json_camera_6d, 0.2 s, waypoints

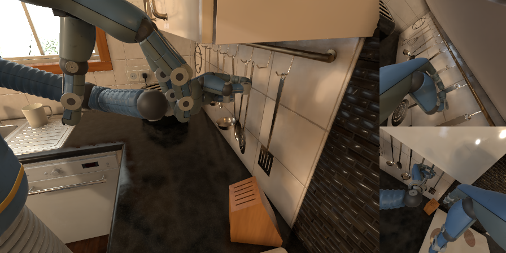R -112 -34 337, 2 87 48, 97 -13 18, 154, tips 26 -17 196, 37 167 199, 7 168 200, -22 168 194. L 189 -134 597, 100 1 -9, -9 39 -92, 0, tips 29 -55 176, 33 -89 178, 11 -72 101, -18 -68 90. Camera 611, -2 -87 -48
{"right": {"position": [-0.112, -0.034, 0.337], "rotation": [-0.221, -0.468, 0.856, 0.975, -0.128, 0.182], "gripper": 0.154, "thumb": [0.026, -0.017, 0.196], "index": [0.037, 0.167, 0.199], "middle": [0.007, 0.168, 0.200], "ring": [-0.022, 0.168, 0.194]}, "left": {"position": [0.189, -0.134, 0.597], "rotation": [-0.025, -0.919, -0.393, -0.090, 0.393, -0.915], "gripper": 0.000, "thumb": [0.029, -0.055, 0.176], "index": [0.033, -0.089, 0.178], "middle": [0.011, -0.072, 0.101], "ring": [-0.018, -0.068, 0.090]}}

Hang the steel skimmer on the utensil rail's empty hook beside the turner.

{"right": {"position": [-0.112, -0.034, 0.337], "rotation": [-0.222, -0.468, 0.856, 0.975, -0.128, 0.183], "gripper": 0.154, "thumb": [0.026, -0.017, 0.196], "index": [0.037, 0.167, 0.199], "middle": [0.007, 0.168, 0.200], "ring": [-0.022, 0.168, 0.194]}, "left": {"position": [0.199, -0.135, 0.599], "rotation": [-0.023, -0.919, -0.393, -0.091, 0.393, -0.915], "gripper": 0.000, "thumb": [0.031, -0.062, 0.174], "index": [0.034, -0.084, 0.176], "middle": [0.011, -0.072, 0.102], "ring": [-0.018, -0.068, 0.090]}}
